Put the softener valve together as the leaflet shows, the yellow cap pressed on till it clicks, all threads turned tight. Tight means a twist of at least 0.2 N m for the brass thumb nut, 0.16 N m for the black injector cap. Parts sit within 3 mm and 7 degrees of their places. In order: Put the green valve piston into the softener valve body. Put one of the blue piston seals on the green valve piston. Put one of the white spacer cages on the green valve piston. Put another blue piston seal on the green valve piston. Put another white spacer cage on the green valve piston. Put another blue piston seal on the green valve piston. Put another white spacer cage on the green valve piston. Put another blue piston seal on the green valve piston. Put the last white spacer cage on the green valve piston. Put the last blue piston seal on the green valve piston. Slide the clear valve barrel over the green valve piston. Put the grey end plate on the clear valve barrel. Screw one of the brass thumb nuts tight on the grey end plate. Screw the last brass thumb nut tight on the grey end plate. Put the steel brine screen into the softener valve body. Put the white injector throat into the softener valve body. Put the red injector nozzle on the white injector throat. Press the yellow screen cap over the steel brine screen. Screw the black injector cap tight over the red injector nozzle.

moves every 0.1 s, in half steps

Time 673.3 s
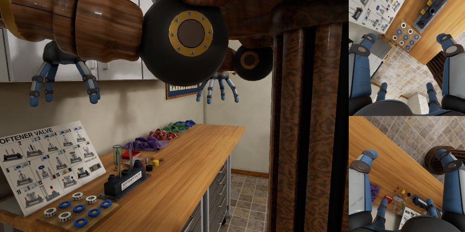C509 R557526567500600500449500414195t500390679i609500679m500609679r391500679e475463505 L416510435500600500551500586195t500610679i610500679m500390679r390500679e395456334

R503498497 L501498496t500499500i499500500m500501500r501500500
R513498498500502500500 L510498492t500494500i494500500m500506500r506500500
R531498499500506500500 L525498487t500488500i488500500m500511500r512500500
R558498499500512500500 L526500486t500489500i489500500m500511500r512500500
R586498497500520500500 L515498492t500492500i489500500m500511500r511500500
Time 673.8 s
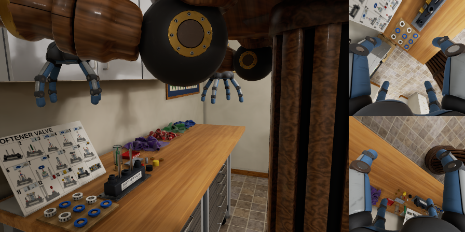C509 R563526567500600500445500416195t500390679i609500679m500609679r391500679e479463509 L419510433500600500551500586178t500598679i598500679m500401679r402500679e395455333

R602498495500524500500 Lt500495500i489500500m500511500r511500500
R604500492500522500500 Lt500495500i489500500m500511500r511500500
R587500490500518500500 Lt500494500i489500500m500511500r511500500
R562498489501514499500 Lt500493500i489500500m500511500r511500500
R534496490501508499500 Lt500492500i489500500m500511500r511500500
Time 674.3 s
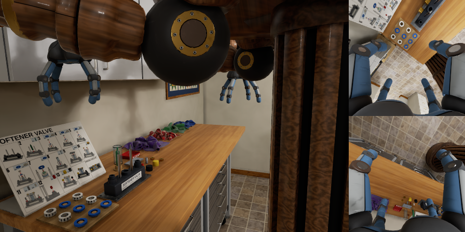C509 R588526566500600500430499429195t500390679i609500679m500609679r391500679e494461524 L420510434500600500551500586148t500587679i580500679m500420679r420500679e395455333

R512496492 L498500493t500491500i489500500m500511500r511500500
Lt500491500i488500500m500512500r512500500
Lt500491500i488500500m500512500r512500500
Lt500491500i488500500m500512500r512500500
Lt500491500i488500500m500512500r512500500
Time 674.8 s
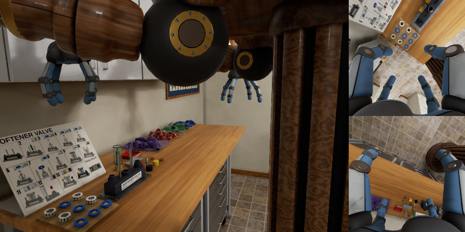C509 R589526565500600500430500429195t500390679i609500679m500609679r391500679e495461525 L419510433500600500551500586116t500573679i562500679m500437679r438500679e395456333

Lt500489500i488500500m500512500r512500500
R503496494 L503496494t500488500i487500500m500513500r512500500
L504496493t500488500i487500500m500513500r513500500
R503496494 L503498494t500487500i487500500m500513500r513500500
Lt500487500i487500500m500513500r513500500
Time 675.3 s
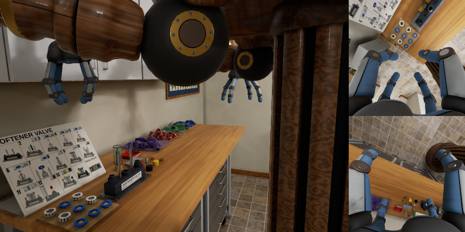C509 R589525565500600500430500429195t500390679i609500679m500609679r391500679e495461525 L420510433500600500551500586077t500553679i543500679m500457679r457500679e395455333

Lt500487500i487500500m500513500r513500500
Lt500487500i494500500m500506500r506500500
Lt500487499i494500499m500506499r506500499 B500498500
Lt500497499i495500498m500505498r505500498 B501492500
Lt500491496i482500493m500518493r518500493 B502484500
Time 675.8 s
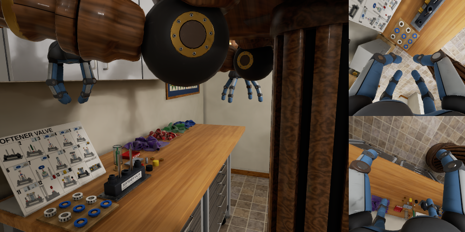C509 R590525566500600500430500429195t500390679i609500679m500609679r391500679e495461526 L420510434500600500551500586049t500537678i531500678m500469678r469500678e395455334

Lt500496500i499500500m500501500r501500500 B503475500
Lt500498501i504500502 B503466500
Lt500500502 B504459500
Lt500496498i493500497m500507497r507500497 B505454500
Lt500487494i480500490m500520490r520500490 B505449501
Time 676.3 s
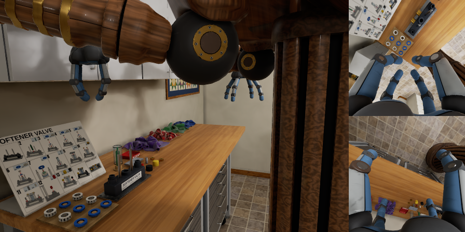C509 R599525586500600500430500429195t500390679i609500679m500609679r391500679e503461544 L429510454500600500551500586037t500530677i526500677m500474676r474500676e403455352

Lt500500501i503500501m500497501r497500501 B505445501
Lt500504503i510500504 B506443501
Lm500487506 B506443500
B506443500
B505444500
